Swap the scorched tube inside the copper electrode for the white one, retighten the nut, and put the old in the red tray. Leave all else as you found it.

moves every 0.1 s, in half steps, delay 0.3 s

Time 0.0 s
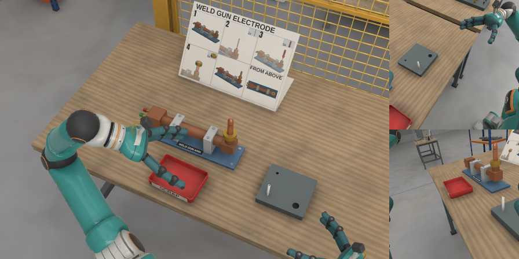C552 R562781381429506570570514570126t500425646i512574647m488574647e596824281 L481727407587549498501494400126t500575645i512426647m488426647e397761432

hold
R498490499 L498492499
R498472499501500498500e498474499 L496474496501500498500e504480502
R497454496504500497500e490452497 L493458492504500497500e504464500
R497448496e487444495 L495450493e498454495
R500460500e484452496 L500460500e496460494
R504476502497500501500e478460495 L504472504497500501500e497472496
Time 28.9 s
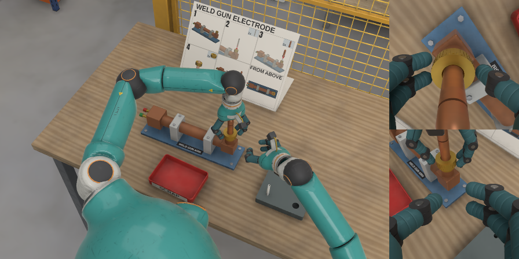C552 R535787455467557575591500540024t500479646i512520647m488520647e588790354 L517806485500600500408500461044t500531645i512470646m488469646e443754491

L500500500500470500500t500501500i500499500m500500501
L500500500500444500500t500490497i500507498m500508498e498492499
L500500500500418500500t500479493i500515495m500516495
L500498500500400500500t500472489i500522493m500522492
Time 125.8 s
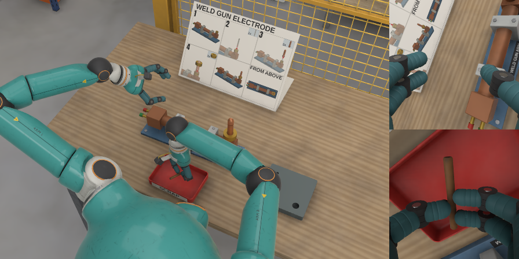C552 R476827460500600500451500587002t500488629i512507630m488508630e534770413 L463774507570564531488553416056t500537645i512464646m488463647e362727447

R499520502
R496540503
R495544502500502500500
R497536501
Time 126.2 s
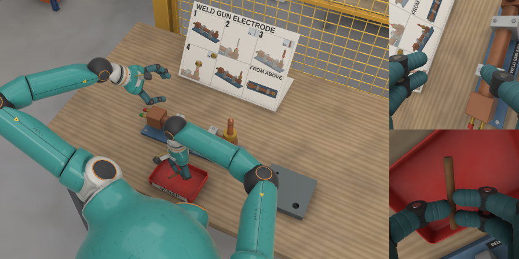C552 R475827461500600500450500587002t500488629i512507630m488508630e533770413 L463774507570564531488553416056t500537645i512464646m488463647e362727447

R500530500
R500524500
R498514499
hold
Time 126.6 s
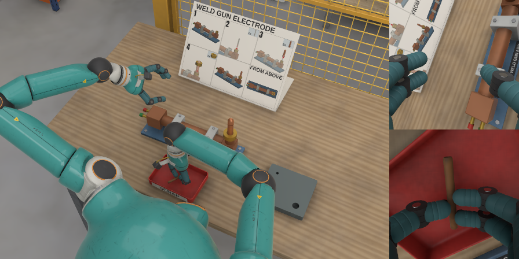C552 R474835461500600500451500587002t500488629i512507630m488508630e531774412 L463774507570564531488553416056t500537645i512464646m488463647e362727447

R500502500
hold
Rm500499500
Rt500501500i500499500
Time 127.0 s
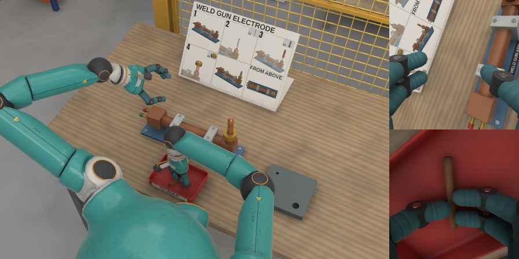C552 R474839461500600500451500587002t500488629i512507630m488508630e531776412 L463774507570564531488553416056t500537645i512464646m488463647e362727447

R500500500t500499500i500501500m500501500
Rt500497500i500502500m500502500
Rt500496500i500504500m500504500
Rt500495500i500505500m500505500
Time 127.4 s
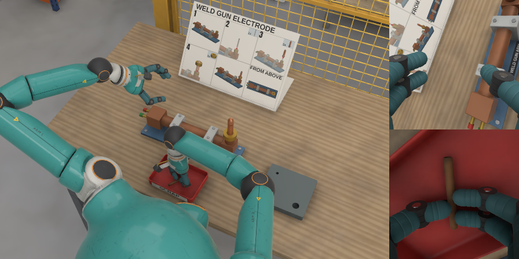C552 R474839461500600500451500587002t500488629i512507630m488508630e531776412 L463774507570564531488553416056t500537645i512464646m488463647e362727447

Rt500491501i500512500m500511500
Rt500493500m500510500
hold
hold
